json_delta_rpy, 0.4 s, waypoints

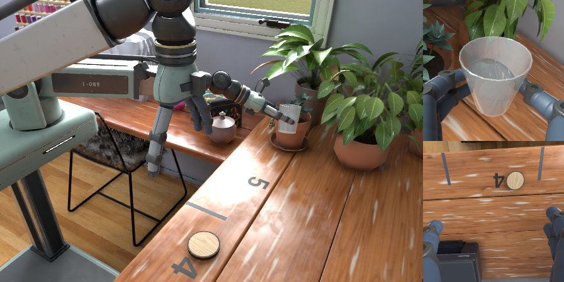R 624 75 380, 0 0 -100, 0 100 0, 126, tips 0 -75 146, 12 74 147, -12 74 147. L 650 616 180, 83 34 -45, 50 -80 33, 55, tips 0 37 145, 12 -36 146, -12 -34 147. Camera 903 -306 688, -42 73 -54, 87 50 0

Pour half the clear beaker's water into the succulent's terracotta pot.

{"right": {"position": {"x": 0.0, "y": -0.1, "z": 0.0}}, "left": {"position": {"x": 5.4, "y": 30.5, "z": 6.8}, "rotation": {"roll": -15.4, "pitch": 2.7, "yaw": 10.3}, "grip": 0.32, "thumb": {"thumb_x": 0.0, "thumb_y": -16.5, "thumb_z": -3.0}, "index": {"index_x": 0.0, "index_y": 12.7, "index_z": -2.0}, "middle": {"middle_x": 0.0, "middle_y": 12.6, "middle_z": -2.0}}}
